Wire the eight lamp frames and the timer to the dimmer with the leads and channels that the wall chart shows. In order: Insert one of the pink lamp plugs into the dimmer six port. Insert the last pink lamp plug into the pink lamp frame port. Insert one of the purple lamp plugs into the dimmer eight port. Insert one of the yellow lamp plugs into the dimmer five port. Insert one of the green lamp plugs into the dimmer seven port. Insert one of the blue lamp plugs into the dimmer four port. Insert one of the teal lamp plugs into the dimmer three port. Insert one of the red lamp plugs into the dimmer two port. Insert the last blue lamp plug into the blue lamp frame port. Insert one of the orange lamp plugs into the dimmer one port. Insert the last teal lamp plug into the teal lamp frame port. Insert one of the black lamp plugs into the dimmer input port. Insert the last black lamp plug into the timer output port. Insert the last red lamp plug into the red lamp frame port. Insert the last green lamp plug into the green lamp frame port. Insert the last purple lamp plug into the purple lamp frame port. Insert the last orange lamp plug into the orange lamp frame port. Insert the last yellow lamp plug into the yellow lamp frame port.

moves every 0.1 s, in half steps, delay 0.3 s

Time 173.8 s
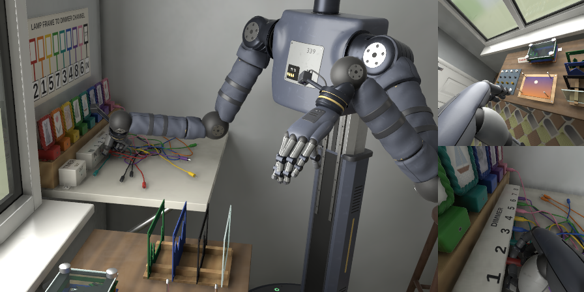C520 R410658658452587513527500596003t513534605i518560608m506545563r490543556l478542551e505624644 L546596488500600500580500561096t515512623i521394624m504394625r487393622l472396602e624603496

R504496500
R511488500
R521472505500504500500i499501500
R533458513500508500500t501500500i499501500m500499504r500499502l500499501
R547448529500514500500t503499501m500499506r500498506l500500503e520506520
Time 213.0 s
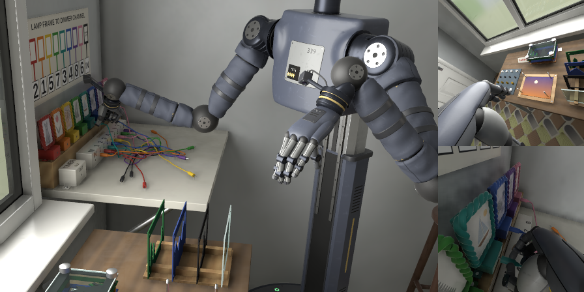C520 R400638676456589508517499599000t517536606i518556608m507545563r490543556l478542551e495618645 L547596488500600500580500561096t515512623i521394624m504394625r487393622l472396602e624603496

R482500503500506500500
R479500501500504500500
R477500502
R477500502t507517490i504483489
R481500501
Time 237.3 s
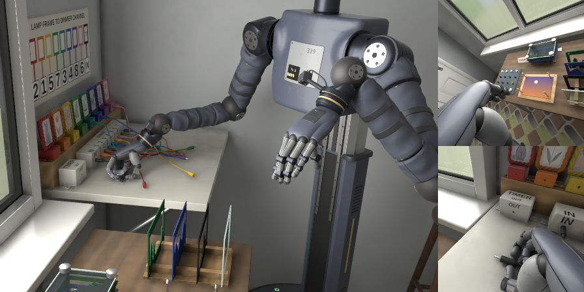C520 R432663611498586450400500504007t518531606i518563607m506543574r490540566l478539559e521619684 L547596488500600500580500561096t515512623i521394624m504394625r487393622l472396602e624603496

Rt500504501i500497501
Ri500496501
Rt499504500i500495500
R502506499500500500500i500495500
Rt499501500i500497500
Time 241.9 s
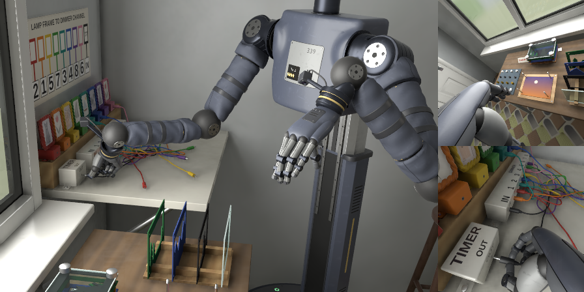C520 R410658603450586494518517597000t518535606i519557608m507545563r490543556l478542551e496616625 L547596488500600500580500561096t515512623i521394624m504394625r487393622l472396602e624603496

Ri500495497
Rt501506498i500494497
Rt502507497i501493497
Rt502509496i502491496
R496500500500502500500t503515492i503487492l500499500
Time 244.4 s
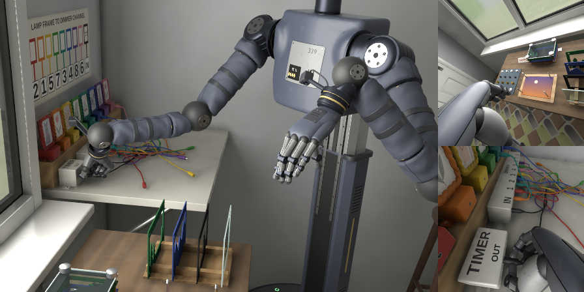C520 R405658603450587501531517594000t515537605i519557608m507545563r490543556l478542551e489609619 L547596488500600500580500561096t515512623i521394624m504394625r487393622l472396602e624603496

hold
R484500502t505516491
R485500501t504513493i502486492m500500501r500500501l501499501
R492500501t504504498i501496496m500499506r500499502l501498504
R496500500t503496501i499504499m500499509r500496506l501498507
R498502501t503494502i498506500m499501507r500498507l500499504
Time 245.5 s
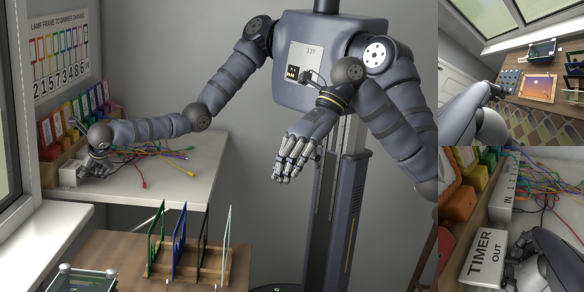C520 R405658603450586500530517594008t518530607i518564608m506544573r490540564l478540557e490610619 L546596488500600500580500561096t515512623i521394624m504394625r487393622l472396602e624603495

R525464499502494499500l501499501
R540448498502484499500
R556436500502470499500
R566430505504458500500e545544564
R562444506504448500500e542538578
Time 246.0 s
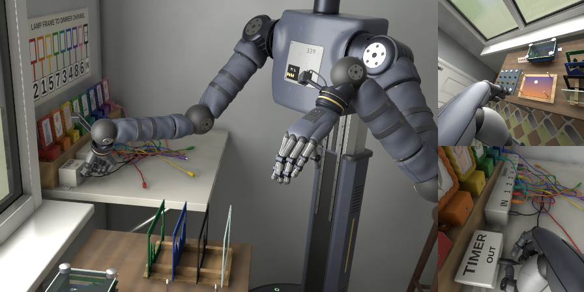C520 R409652603450587499527517595008t518531606i518564608m506544574r490540566l479539560e495614622 L546596488500600500580500561096t515512623i521394624m504394625r487393622l472396602e624603496

R553464506504440500500e539530581
R541488506507436502500e536524589
R533504507507432502500e532516597
R528510507505430502500e532508601
R526510507503432503500e529496605
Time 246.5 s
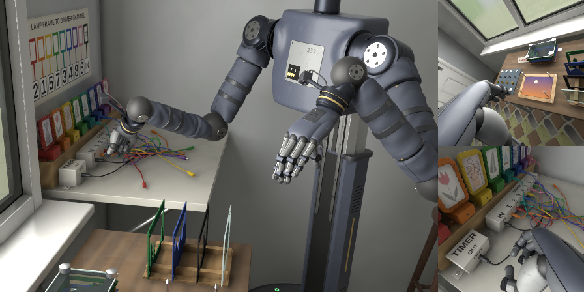C520 R425638603454587480482513597007t518531606i518564608m506544574r490540566l479539560e506624643 L547596488500600500580500561096t515512623i521394624m504394625r487393622l472396602e624603496

R526510507501432504500e524486609
R527510505502432506500e518476611
R527512505502432506500
R526512505501430504500
R524510506500430504500
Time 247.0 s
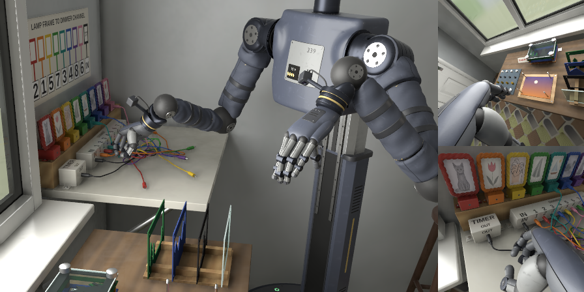C520 R433641604472587459426508567007t518531606i518564608m506544574r490540566l479539560e512622671 L547596488500600500580500561096t515512623i521394624m504394625r487393622l472396602e624603496

R525510503500432506500e485430596
R525514503500436506500e476424584
R525524503497442503500e473426566
R527536505497454503500e483444545
R527546505499468503500
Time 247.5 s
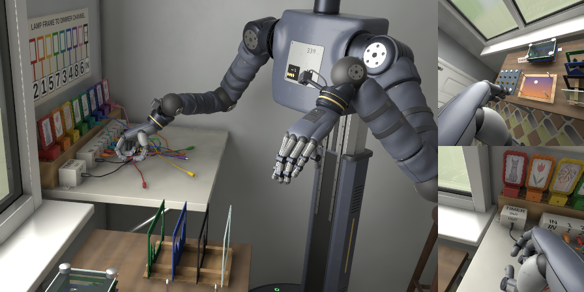C520 R441644605497587451400502509007t518531606i518564608m506544574r490540566l479539560e510606697 L547596489500600500580500561096t515512623i521394624m504394625r487393622l472396602e624603496

R522540502498480501500
R513526501498490501500
R507514502500496500500
hold
hold
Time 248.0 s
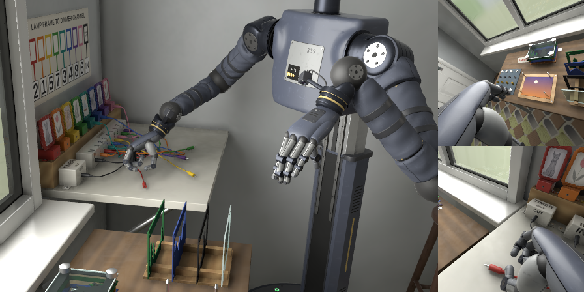C520 R449654605512586451403500476007t518531606i518564608m506544574r490540566l479539560e508598703 L547596488500600500580500561096t515512623i521394624m504394625r487393622l472396602e624603496

hold
R500510489500504500500
R503520480500506500500
R506528476500506500500
R506530481
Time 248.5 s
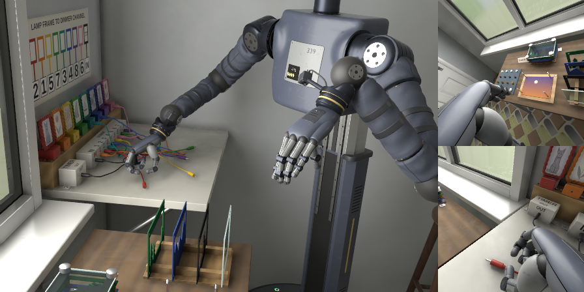C520 R449656605512587451403500476007t518531606i518564608m506544574r490540566l479539560e508599702 L547596488500600500580500561096t515512623i521394624m504394625r487393622l472396602e624603496

R504528488
R500520494
hold
hold
hold
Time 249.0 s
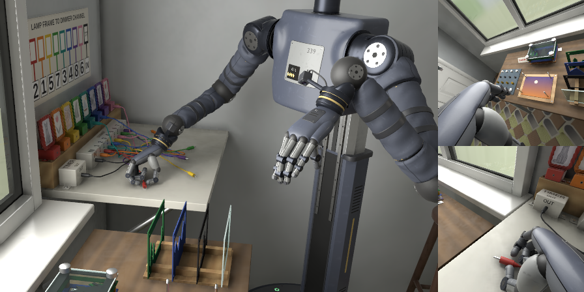C520 R450663600511586451402500479007t518531606i518563607m506544574r490540566l479539560e512606697 L547596488500600500580500561096t515512623i521394624m504394625r487393622l472396602e624603496

Rt499503501i500496501
Rt499504501
Rt500504500i501495500
R503506501i501495500
Rt499501500i500497500
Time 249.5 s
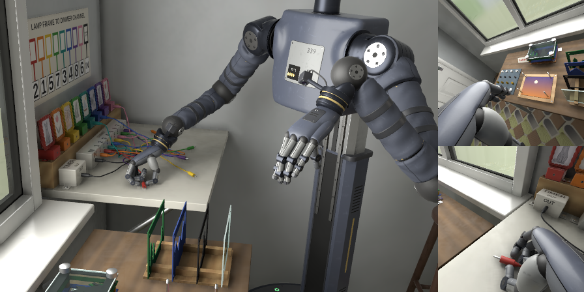C520 R450662600510586451402500479004t518533606i518560608m506544574r490540566l479539560e512607697 L547596488500600500580500561096t515512623i521394624m504394625r487393622l472396602e624603496

Rt500500499i500498499m500500499l500500499
Rt500503497i501496497m500500497r500500497l500500498
Rt500505497i501494497l500500497
Rm500500497r500500497
Rt500506498i501494498m500500497r500500497l501501497
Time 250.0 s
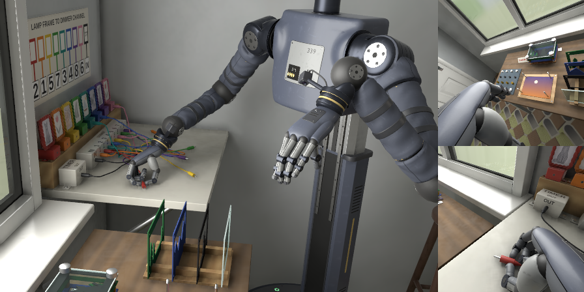C520 R450663600510586451402500479001t518534606i519557607m506544573r490540565l479539559e512607697 L547596488500600500580500561096t515512623i521394624m504394625r487393622l472396602e624603496

Rm500500497r500500497
Rm500500497r500500497l501501498
Rm500500497r500500497l500500498
Rt501507497i501493497m500500497l500500498
R500504506t501508496i501492496m500500497r499501498l500500498
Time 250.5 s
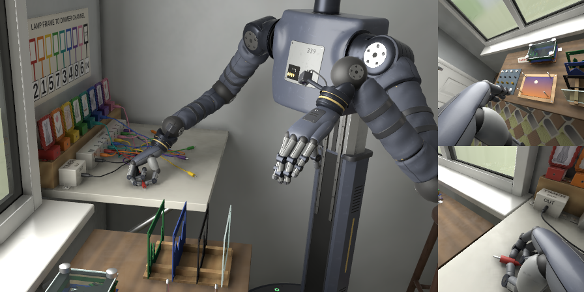C520 R450663600510586451402500479000t518535605i519557607m507544568r491540560l479540555e512607697 L547596488500600500580500561096t515512623i521394624m504394625r487393622l472396602e624603496

R500502511t501509496m500500497l500501498
R496494518m500501498
R496484523502502499500i501492496r500501499l500501499
R489464517500510500500t500507497i501493497m500501499r500501499
R485450506499520498500t500504498i501495498r500501499l500501499
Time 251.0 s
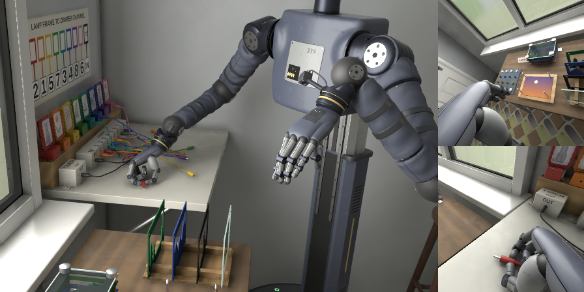C520 R450662602511587451402500479000t518535606i519556607m507544563r490541557l479541552e511605698 L547596488500600500580500561096t515512623i521394624m504394625r487393622l472396602e624603496

R473440497500536496500t500503499i501496499r500502499e512528474
R461436493502552495500i501496498m500500501e510548447
R454438492500562496500t501505498i501495497e503560424
R452446490500566494500t501506497
R451460489500566494500t501507497i501494497
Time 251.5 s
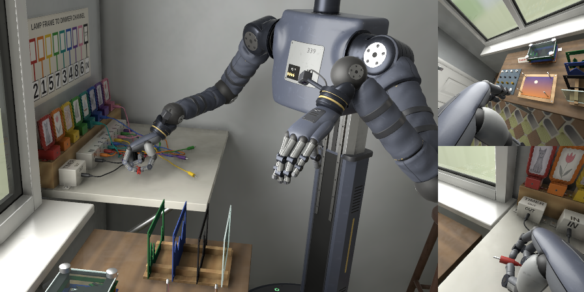C520 R444649604500587450400503505001t518535606i519557608m507545563r490543556l478542551e514609694 L547596488500600500580500561096t515512623i521394624m504394625r487393622l472396602e624603496

R450474487500566494500t501508496i501493496m500500499
R450486487498566494500t501509496i501492496
R451492489498566494500i502491495e467518390
R451494489499566496500e462506393
R450492487497566497500t501509495e459496391
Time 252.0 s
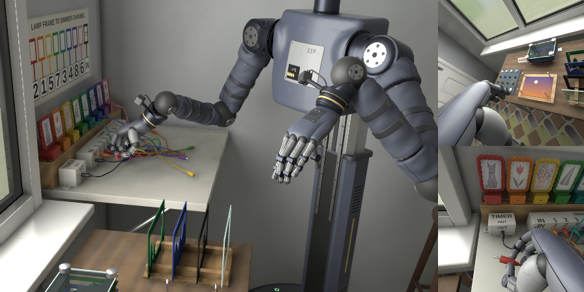C520 R429639602475587457422509562001t518535606i519556608m507545563r490543556l478542550e510623666 L547596488500600500580500561096t515512623i521394624m504394625r487393622l472396602e624603496

R449492485497566497500e457484392
R449494485497566497500e456472395
R450494487495564498500e454462400
R449494489495562498500e451454409
R446498493496548500500
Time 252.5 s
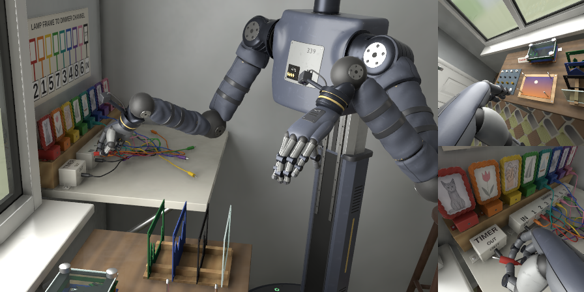C520 R415638599457587475472514595001t518535606i520556608m507545562r490543556l478542550e499620637 L547596488500600500580500561096t515512623i521394624m504394625r487393622l472396602e624603496

R444504498498534501500
R448508503498518501500
R455508504
R470506505500500500500
R484502502
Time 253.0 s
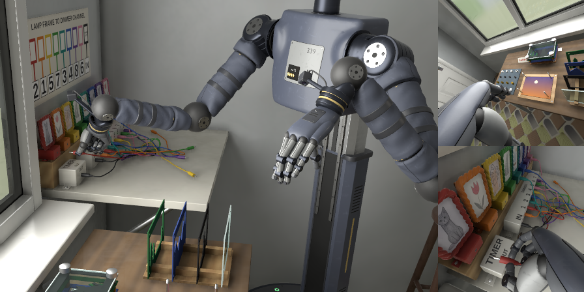C520 R400638598451587490511517598001t518535606i520556608m507545562r490543556l478542550e487608620 L547596488500600500580500561096t515512623i521394624m504394625r487393622l472396602e624603496

R494500500t502508496i500492495
Rt501505498i499495497
Rt501504499
Ri501496498m500500501l500500501
hold
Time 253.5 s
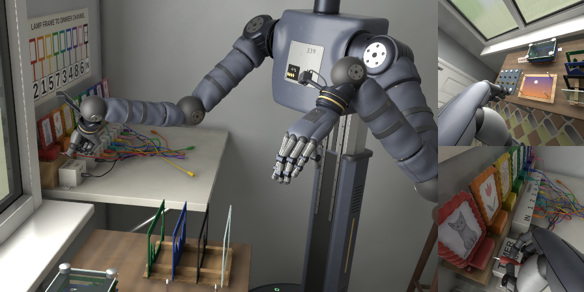C520 R396639598451587490511517598001t518535606i519556608m507545562r490543556l478542550e484605619 L547596488500600500580500561096t515512623i521394624m504394625r487393622l472396602e624603496

R496498500499504498500t501505498
R491498499499508498500
R489498498
R489500500
R490500502
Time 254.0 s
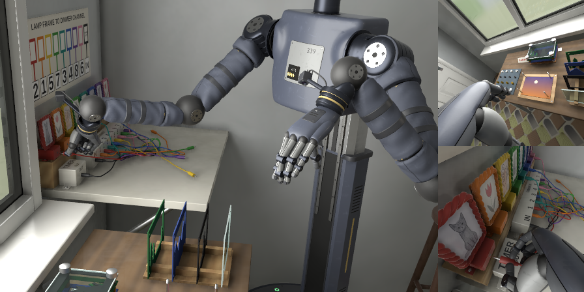C520 R395639599451587492514517597001t518535607i519557608m507545563r490543556l478542551e483603618 L547596488500600500580500561096t515512623i521394624m504394625r487393622l472396602e624603496

R492500501
R494498500
Ri500494497
Rt502506497
Rt502507496i501493496
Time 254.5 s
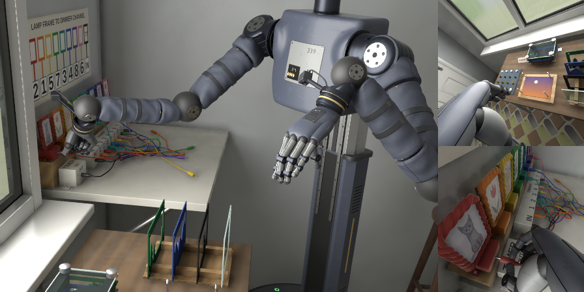C520 R393639599451587492515517597001t518535606i519557608m507545563r490543556l478542551e481601617 L547596488500600500580500561096t515512623i521394624m504394625r487393622l472396602e624603496

Rt502510495i502491495
R496500501500502500500t503515492i503486491
Rt503517490i504484489
R494498500500504500500i503483489
R492500501
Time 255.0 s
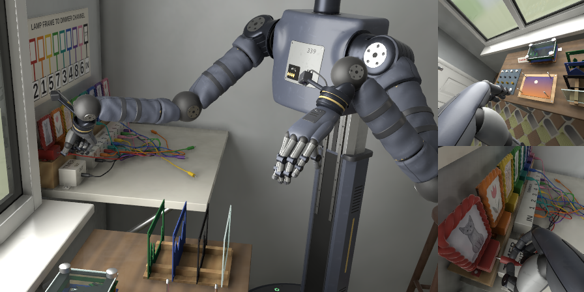C520 R393639599451587492515517597000t518536606i519557608m507545563r490543556l478542551e481601617 L547596488500600500580500561096t515512623i521394624m504394625r487393622l472396602e624603496

R491500504500506500500m500500499
R491500504500506500500t503517490
R492498501500506500500
R490498502500506500500
R486500503500506500500
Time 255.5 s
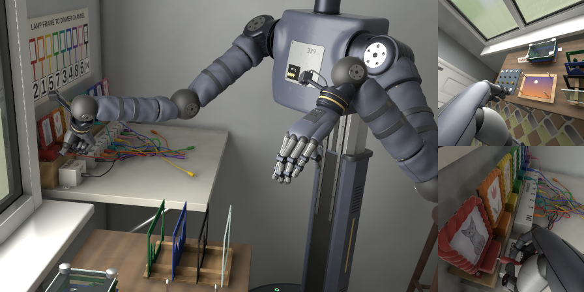C520 R392639599451587494519517597000t518536606i519557608m507545563r490543556l478542551e480598616 L547596488500600500580500561096t515512623i521394624m504394625r487393622l472396602e624603496

R484500504500506500500
R482500503500508500500
R480498503500508500500
R478498504
R475500503
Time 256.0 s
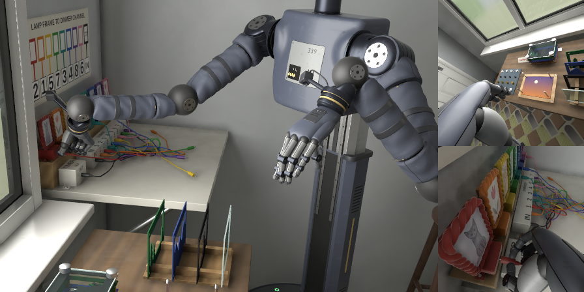C520 R391639598451587497525517595000t517536606i519557608m507545562r490543556l478542551e477593613 L547596488500600500580500561096t515512623i521394624m504394625r487393622l472396602e624603496

R475500503
R479500501
R484498502499500503500t504516491
hold
R484500502
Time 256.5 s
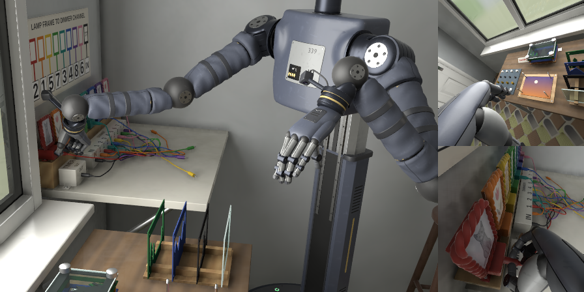C520 R389639598452588498527517595000t516537605i519557608m507545562r490543556l478542551e475589612 L547596488500600500580500561096t515512623i521394624m504394625r487393622l472396602e624603496

hold
hold
Rt504512494i502486492
R488500502t501504498i500495497
R494500500500500500500t500499500i500501500
R498500501t500497501i500502500
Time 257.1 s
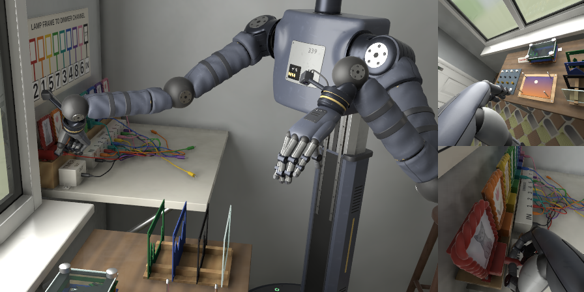C520 R388639598451587498527518595000t514537605i519558608m507545562r490543556l478542551e475589612 L547596488500600500580500561096t515512623i521394624m504394625r487393622l472396602e624603496

R504502500t500496501i500503500
R506502500t500495501i500503500
Rt501498500i500503500
R504496499i500503500m500499504r500499502l500499501
R506490500t502499500i499501499m500499506r500500504l501497503
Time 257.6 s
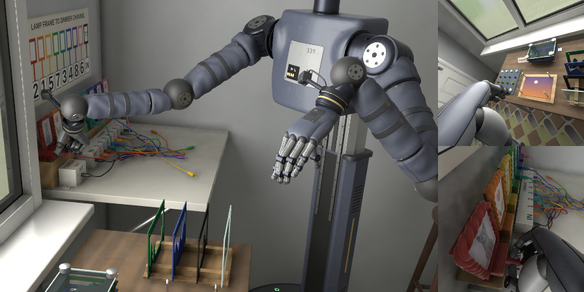C520 R388639599451587498527518595004t514534606i519561608m507545562r490543556l478542551e476591612 L546596488500600500580500561096t515512623i521394624m504394625r487393622l472396602e624603496

R513482501m500500506r500499503l500499503
R529474508500504500500t502499501m500500506r500498506l501499505
R546472519500510500500m500500505
R562478539502516499500m500499504r500500503l501499504
R575486553502522499500m500500502r500500502l500500502
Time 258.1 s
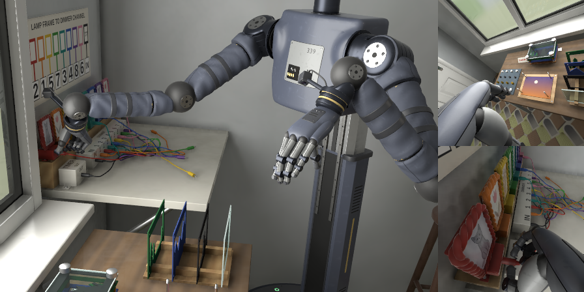C520 R391636599451587498527518595007t516531606i518563608m507544569r490542560l478540554e478595614 L547596488500600500580500561096t515512623i521394624m504394625r487393622l472396602e624603496

R581490561502526499500r500500502l500500502e566558494
R585494566504530499500m500500501e583546454
R588502569506538498500e583530441
R585508573507544497500e567514445
R581518574507552497500e550502451
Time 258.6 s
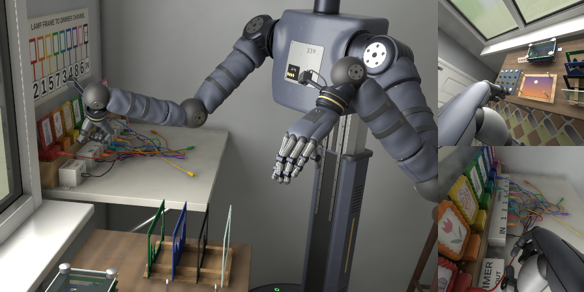C520 R409631612451587507544518588007t517531607i518563608m507544574r490541565l479539559e493610614 L546596489500600500580500561096t515512623i521394624m504394625r487393622l472396602e624603496

R578524577507560495500e535494457
R576526578507562495500e520486463
R576526576506562493500e510484469
R577524574506562493500e498484477
R576524576504562494500e488484485
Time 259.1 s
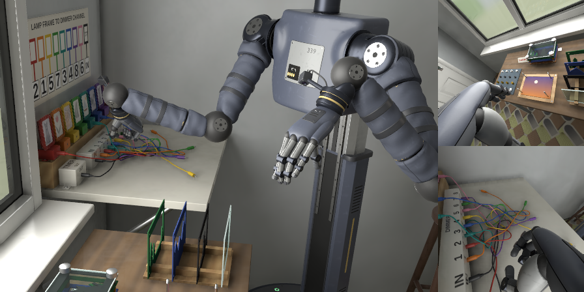C520 R432634633463588531579513560007t517531607i518563608m507543574r490541566l479539560e507611602 L547596488500600500580500561096t515512623i521394624m504394625r487393622l472396602e624603496

R575526579504562494500e481484494
R575526579504562492500e472486504
R575524579502562493500e464488513
R573524580500560494500e457490523
R570526578500558494500e455494534
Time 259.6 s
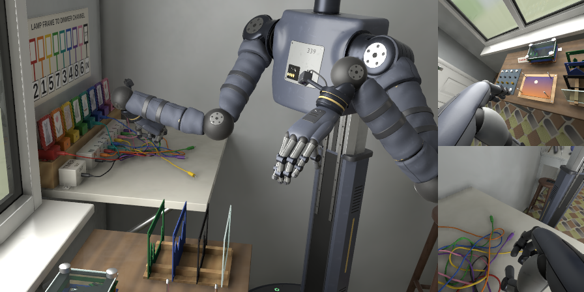C520 R454641655491587548600507507007t517531607i518563608m507543574r490541566l479539560e503607599 L547596488500600500580500561096t515512623i521394624m504394625r487393622l472396602e624603496

R569528575500552494500e453492539
R557534562500540496500e456486531
R545538547499528496500e462486525
R530530529499514498500e476490515
R516520515500506500500e488494507
